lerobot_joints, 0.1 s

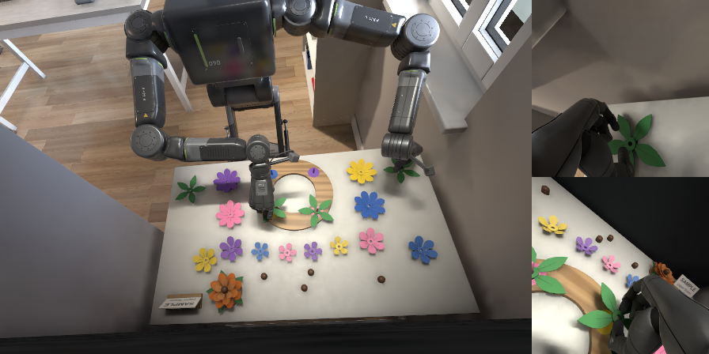R joints 66 4 -94 90 -152 86 -85, 447 84 55, 0 0 -100, 100 -6 0, 6, tips 18 31 106, 19 61 108, 6 43 70, -10 41 62, -22 40 56. L joints 53 74 -80 92 58 -95 149, 319 554 30, 0 -1 -100, 57 -82 1, 15, tips 17 -26 106, 17 -68 108, 6 -43 74, -10 -40 66, -22 -39 59. Torso joints 311. Base. Camera 786 154 868, -49 -8 -87, 4 99 -12
{"right_j1.pos": 66.4, "right_j2.pos": 4.1, "right_j3.pos": -94.5, "right_j4.pos": 90.0, "right_j5.pos": -152.2, "right_j6.pos": 86.2, "right_j7.pos": -85.5, "right_grip.pos": 6, "right_thumb_x.pos": 18.0, "right_thumb_y.pos": 31.0, "right_thumb_z.pos": 106.5, "right_index_x.pos": 18.5, "right_index_y.pos": 60.7, "right_index_z.pos": 108.0, "right_middle_x.pos": 6.4, "right_middle_y.pos": 43.5, "right_middle_z.pos": 69.7, "right_ring_x.pos": -9.6, "right_ring_y.pos": 41.0, "right_ring_z.pos": 61.9, "right_little_x.pos": -21.6, "right_little_y.pos": 39.6, "right_little_z.pos": 56.3, "left_j1.pos": 53.0, "left_j2.pos": 74.0, "left_j3.pos": -79.7, "left_j4.pos": 92.1, "left_j5.pos": 57.7, "left_j6.pos": -94.9, "left_j7.pos": 148.9, "left_grip.pos": 16, "left_thumb_x.pos": 17.3, "left_thumb_y.pos": -25.7, "left_thumb_z.pos": 106.2, "left_index_x.pos": 17.1, "left_index_y.pos": -68.2, "left_index_z.pos": 107.6, "left_middle_x.pos": 6.3, "left_middle_y.pos": -43.1, "left_middle_z.pos": 73.9, "left_ring_x.pos": -9.6, "left_ring_y.pos": -40.5, "left_ring_z.pos": 65.7, "left_little_x.pos": -21.7, "left_little_y.pos": -39.1, "left_little_z.pos": 59.1, "t1.pos": 311.1, "forward.pos": 0.0, "left.pos": 0.0, "turn_left.pos": 0.0}

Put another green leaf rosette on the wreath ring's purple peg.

{"right_j1.pos": 66.5, "right_j2.pos": 4.1, "right_j3.pos": -94.8, "right_j4.pos": 90.0, "right_j5.pos": -152.2, "right_j6.pos": 86.0, "right_j7.pos": -85.1, "right_grip.pos": 4, "right_thumb_x.pos": 17.8, "right_thumb_y.pos": 32.3, "right_thumb_z.pos": 105.6, "right_index_x.pos": 18.9, "right_index_y.pos": 58.3, "right_index_z.pos": 106.9, "right_middle_x.pos": 6.4, "right_middle_y.pos": 43.5, "right_middle_z.pos": 70.4, "right_ring_x.pos": -9.7, "right_ring_y.pos": 41.1, "right_ring_z.pos": 62.1, "right_little_x.pos": -21.4, "right_little_y.pos": 39.6, "right_little_z.pos": 56.2, "left_j1.pos": 52.8, "left_j2.pos": 73.8, "left_j3.pos": -79.8, "left_j4.pos": 92.1, "left_j5.pos": 57.6, "left_j6.pos": -94.8, "left_j7.pos": 149.1, "left_grip.pos": 16, "left_thumb_x.pos": 16.9, "left_thumb_y.pos": -25.3, "left_thumb_z.pos": 106.5, "left_index_x.pos": 17.0, "left_index_y.pos": -68.2, "left_index_z.pos": 107.5, "left_middle_x.pos": 6.3, "left_middle_y.pos": -43.2, "left_middle_z.pos": 74.1, "left_ring_x.pos": -9.6, "left_ring_y.pos": -40.5, "left_ring_z.pos": 65.2, "left_little_x.pos": -21.5, "left_little_y.pos": -39.0, "left_little_z.pos": 59.1, "t1.pos": 311.3, "forward.pos": 0.1, "left.pos": 0.0, "turn_left.pos": 0.0}
